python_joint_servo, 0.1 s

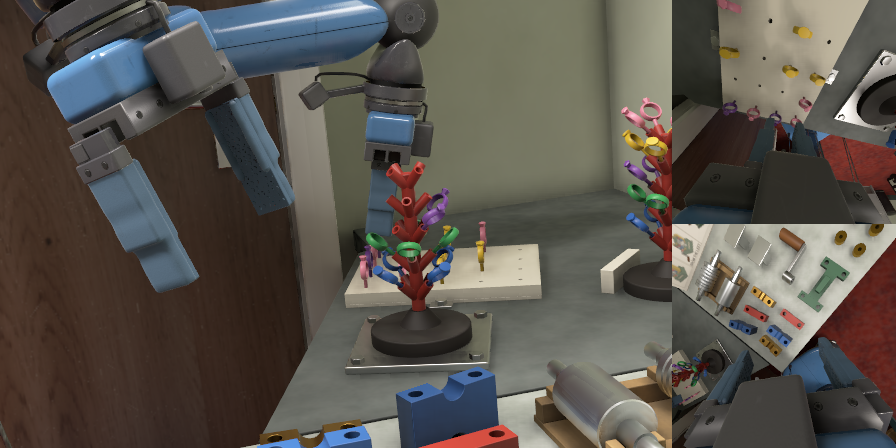R joints -2 -8 130 0 -102 31, 433 -205 213, 34 1 -94, -46 -87 -18, 94. L joints 10 21 72 -1 -104 -11, 509 296 84, -21 -1 -98, -2 -100 2, 28. Torso joints 788. Base. Camera 548 -781 350, -8 97 -24, 99 5 -11
right.servo_j([-0.027, -0.138, 2.262, 0.005, -1.774, 0.548])
right.gripper.move(0.094)
left.servo_j([0.174, 0.364, 1.249, -0.023, -1.822, -0.199])
left.gripper.move(0.028)
torso.move(0.788)
base.move(0.000, 0.000, 0.000)

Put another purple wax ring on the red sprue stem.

right.servo_j([-0.027, -0.137, 2.259, 0.005, -1.773, 0.548])
left.servo_j([0.193, 0.307, 1.258, -0.049, -1.736, -0.304])
